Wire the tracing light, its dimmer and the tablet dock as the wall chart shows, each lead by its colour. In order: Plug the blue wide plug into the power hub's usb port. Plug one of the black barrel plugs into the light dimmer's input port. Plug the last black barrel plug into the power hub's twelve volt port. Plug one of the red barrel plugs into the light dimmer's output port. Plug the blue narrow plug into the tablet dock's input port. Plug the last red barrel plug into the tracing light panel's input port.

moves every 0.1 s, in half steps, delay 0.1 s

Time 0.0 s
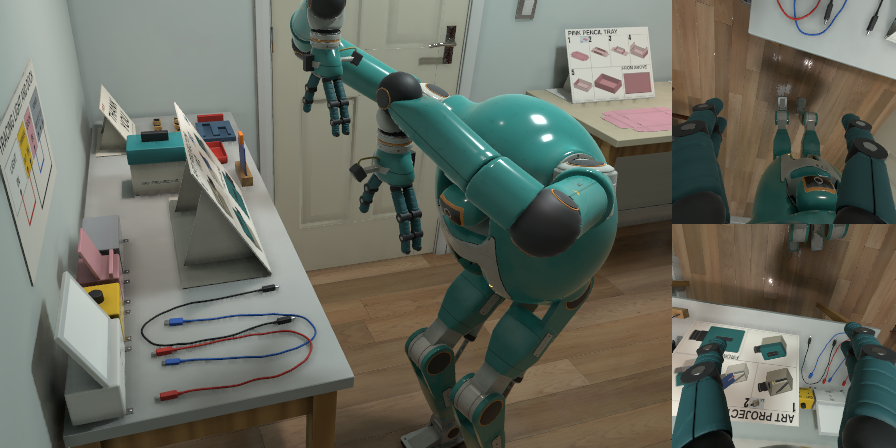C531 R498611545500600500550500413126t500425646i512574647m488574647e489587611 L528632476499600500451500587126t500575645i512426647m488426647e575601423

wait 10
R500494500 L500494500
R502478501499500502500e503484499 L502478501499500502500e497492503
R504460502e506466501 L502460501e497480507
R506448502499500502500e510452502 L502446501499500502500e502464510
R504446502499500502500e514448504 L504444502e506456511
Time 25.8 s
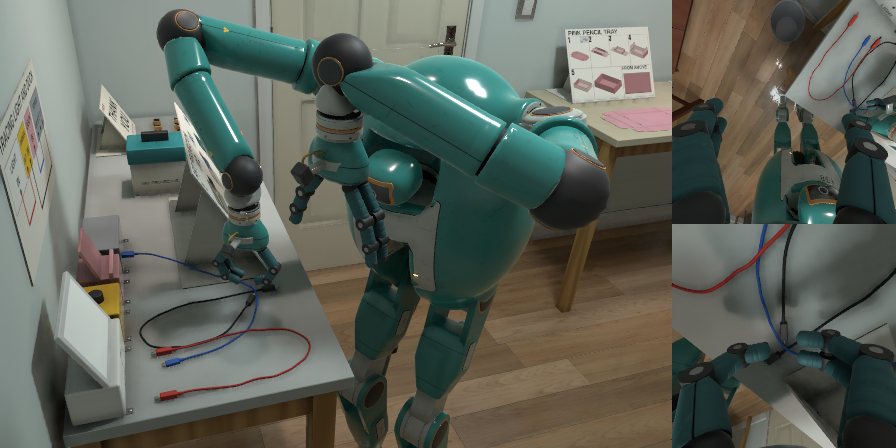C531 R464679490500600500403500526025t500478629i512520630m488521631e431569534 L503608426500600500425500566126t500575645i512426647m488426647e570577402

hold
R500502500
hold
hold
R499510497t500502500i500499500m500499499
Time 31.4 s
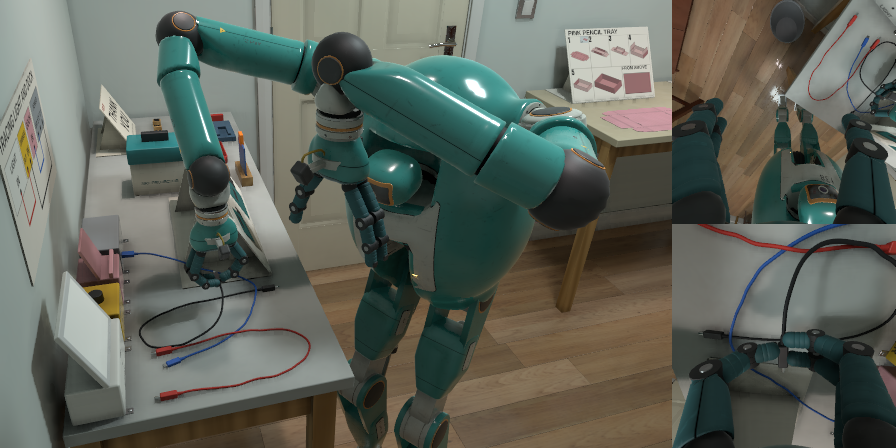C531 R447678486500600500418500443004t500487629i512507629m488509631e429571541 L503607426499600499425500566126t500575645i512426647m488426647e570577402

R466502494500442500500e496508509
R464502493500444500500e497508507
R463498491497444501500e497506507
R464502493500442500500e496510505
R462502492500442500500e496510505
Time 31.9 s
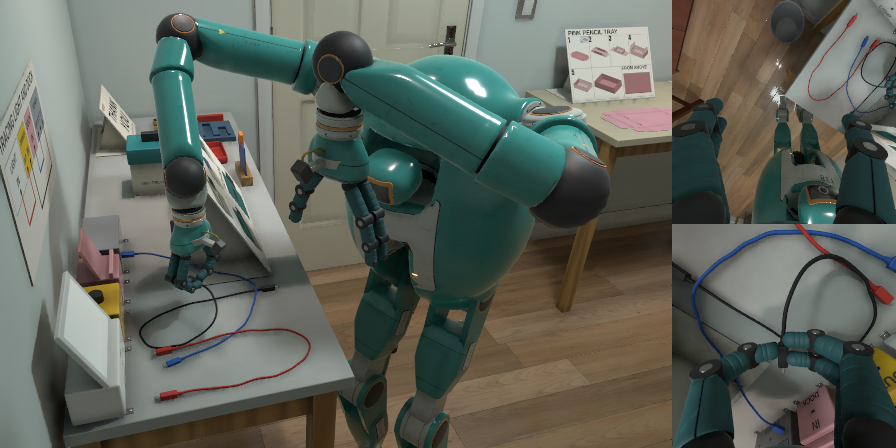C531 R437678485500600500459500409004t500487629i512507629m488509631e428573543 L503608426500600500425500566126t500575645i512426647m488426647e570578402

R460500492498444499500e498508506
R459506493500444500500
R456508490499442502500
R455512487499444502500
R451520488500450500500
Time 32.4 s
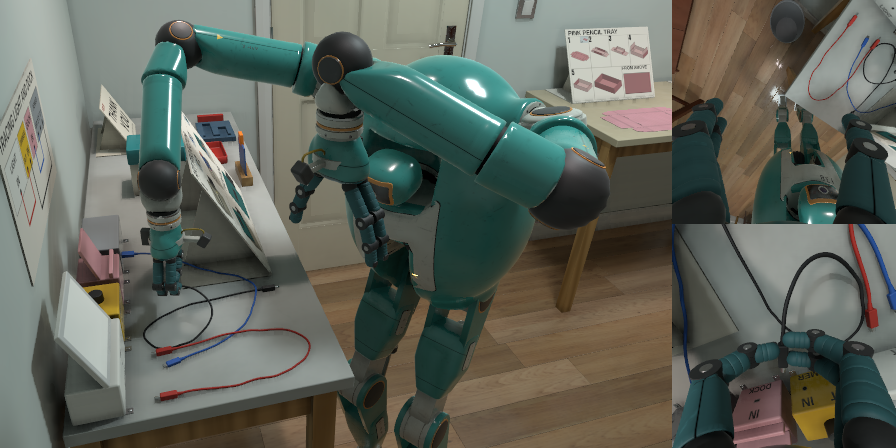C531 R425680482500600500512500401004t500487629i512507629m488509631e427577543 L504607426499600499425500566126t500575645i512426647m488426647e570577402

R449524487500460500500
R461522490500478500500
R475518492
R487510494
R494504498
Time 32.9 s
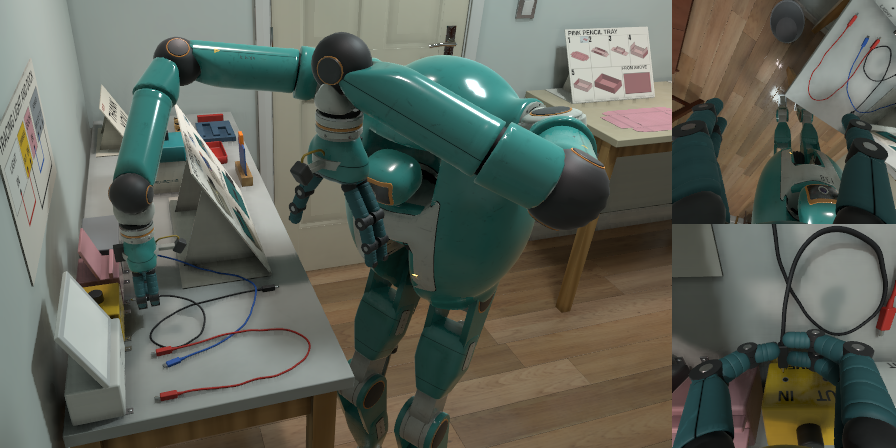C531 R415685480500600500535500406004t500487629i512507629m488509631e426584541 L503607426499600499425500566126t500575645i512426647m488426647e570577402

R498502499
hold
hold
hold
R499496497
R495492496
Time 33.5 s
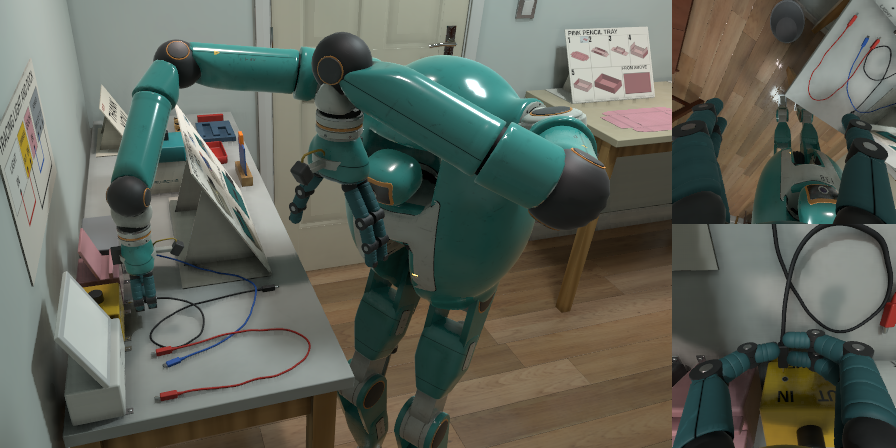C531 R414685479500600500535500406004t500487629i512507629m488509631e426584540 L503607426499600499425500566126t500575645i512426647m488426647e570577402

R495494496
R497500497
R494504498
R492504499
R494504499
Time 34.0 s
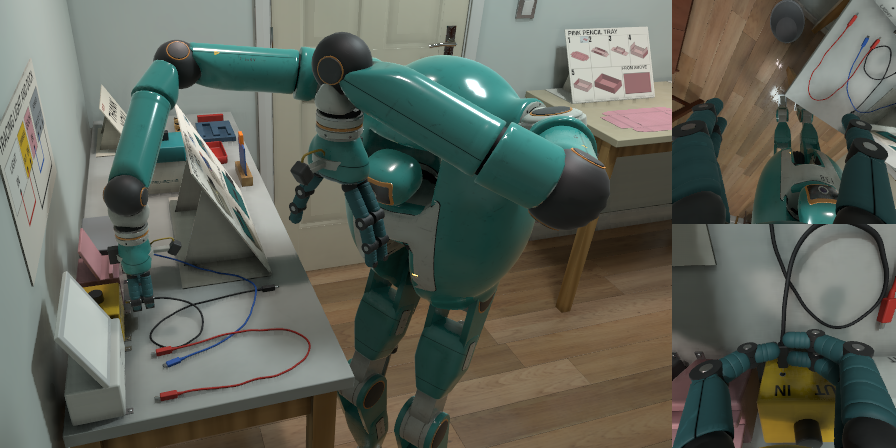C531 R413685478500600500535500406004t500487629i512507629m488509631e426585540 L503607426499600499425500566126t500575645i512426647m488426647e570577402

R494504498
R494502498
R494502498
R494502498
hold
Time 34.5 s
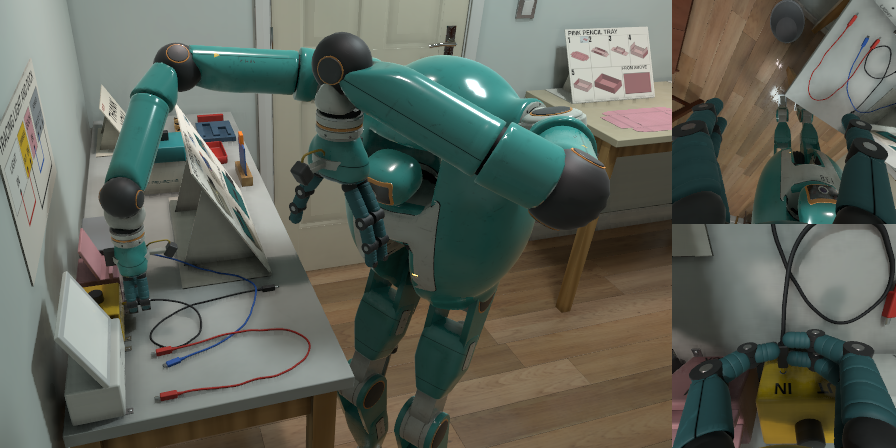C531 R412686478500600500535500406004t500487629i512507630m488509631e426586539 L504607426499600499425500566126t500575645i512426647m488426647e570577402

R496502498
Re502496496
hold
hold
R494498498
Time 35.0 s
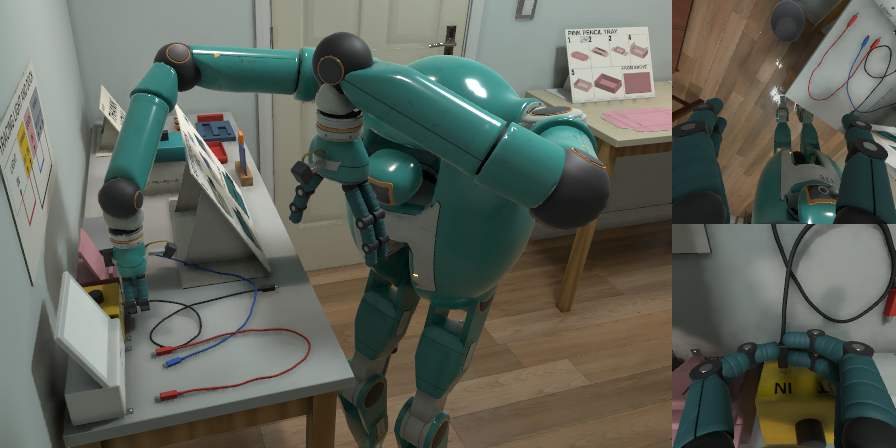C531 R411686478500600500535500406004t500487629i512507630m488510631e427585538 L504607426499600499425500566126t500575645i512426647m488426647e570577402

R493496497
R491498496
R489498495
R487498494
R485498496
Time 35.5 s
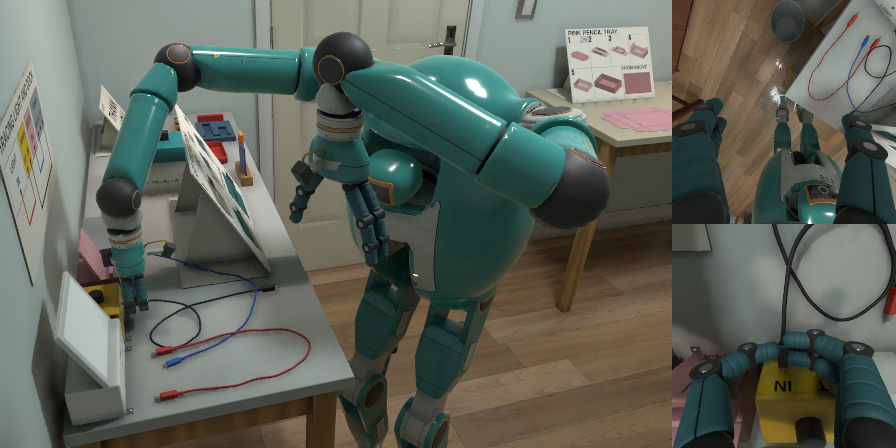C531 R411685478500600501535501406004t500487629i512507629m488509631e427585538 L504607426499600499425500566126t500575645i512426647m488426647e570577402

R483498495
R483498495
hold
R489498495
hold
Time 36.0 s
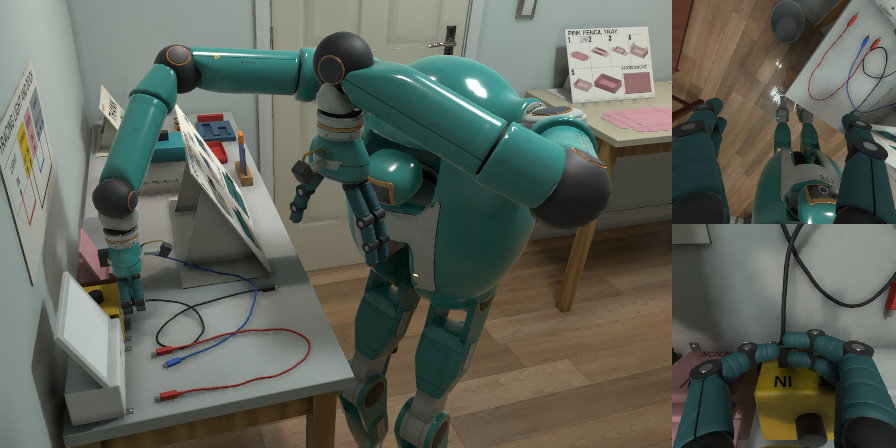C531 R410685478500600501535501406004t500487629i512507629m488509631e427586538 L504607426499600499425500566126t500575645i512426647m488426647e570577402

hold
R493500497
R496500498
R500500500
R503500499
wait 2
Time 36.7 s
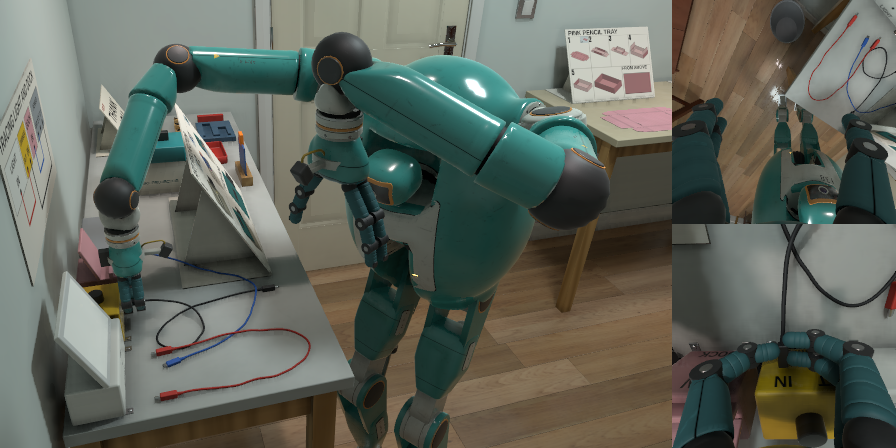C531 R410685478500600500535500406004t500487629i512507629m488509631e427586538 L503608426499600500425500566126t500575645i512426647m488426647e570577402

R502500501
Ri500490495
Rt500509494i500495497m500492495
Rt500501499i500504500m500501499
Rt500494501i500510501m500508500
Rt500493501i500511501m500509500
Rt500493501i500510501m500509500
Rt500497500i500504501m500504500
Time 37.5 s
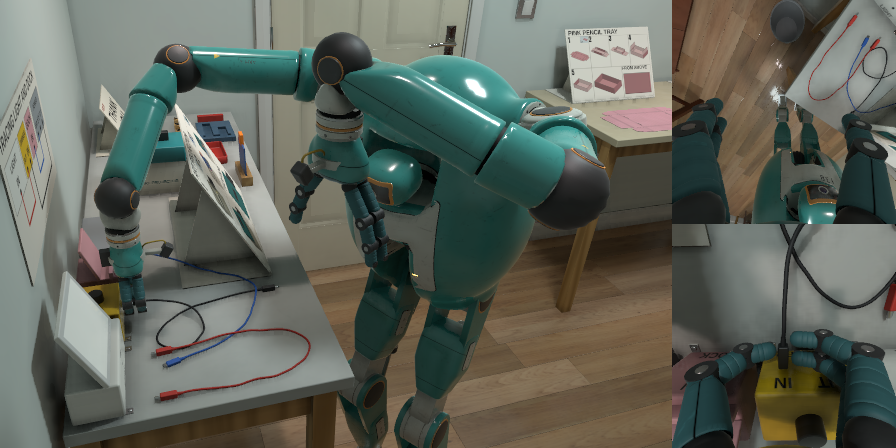C531 R410685478500600500535500406020t500481630i512518630m488518631e427586538 L504608426499600499425500566126t500575645i512426647m488426647e570577402

R500498500m500501500
Rm500499500
R500500500
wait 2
R500498500
R504486502
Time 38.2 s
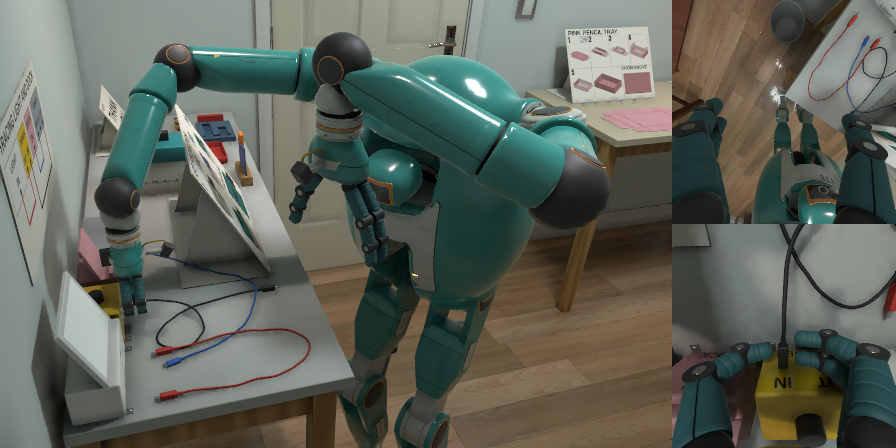C531 R410685478500600500535500406021t500480629i512518631m488518630e427585538 L503607426499600499425500566126t500575645i512426647m488426647e570577402

R508472501
R515456504
R523448508500504500500i500501500m500501500e502460520
R519460506500524500500e503466512
R514482504501546498500e503480503
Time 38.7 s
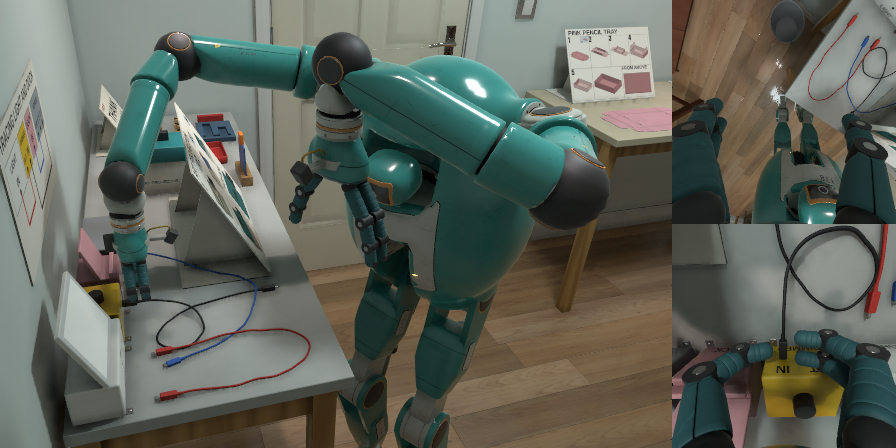C531 R414675479499600500527500404021t500480629i512519631m488519631e427578542 L504607426499600499425500566126t500575645i512426647m488426647e570577402

R511492500501556498500e503488499
R507496499500558500500e503490497
R507494499500556500500
R509498499501556498500
R509500499501558498500
